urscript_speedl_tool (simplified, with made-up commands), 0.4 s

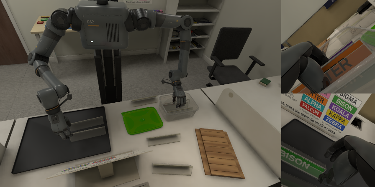R -338 728 467, 12 96 24, 28 20 -94, 43, tips 17 17 124, 26 77 125, 6 76 125, -13 40 66. L 311 759 718, 10 93 -35, -21 36 91, 44, tips 18 5 123, 24 -56 123, 6 -56 121, -13 -54 119. Base. Camera 814, 5 68 73, 100 -7 0

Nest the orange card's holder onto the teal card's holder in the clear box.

right: speedl(in_tool([0.000, 0.000, 0.000, 0.00, 0.00, 0.00]), a=5)
right: rq_move(141)
right: set_thumb([0.000, 0.000, 0.000])
right: set_index([0.000, 0.000, 0.000])
right: set_middle([0.000, 0.000, 0.000])
right: set_ring([0.000, 0.000, 0.000])
left: speedl(in_tool([0.000, 0.011, 0.025, 0.00, 0.00, 0.00]), a=5)
left: rq_move(177)
left: set_thumb([0.000, 0.000, 0.000])
left: set_index([0.000, 0.000, 0.000])
left: set_middle([0.000, 0.000, 0.000])
left: set_ring([0.000, 0.000, 0.000])
set_base([0.000, 0.000, 0.000])
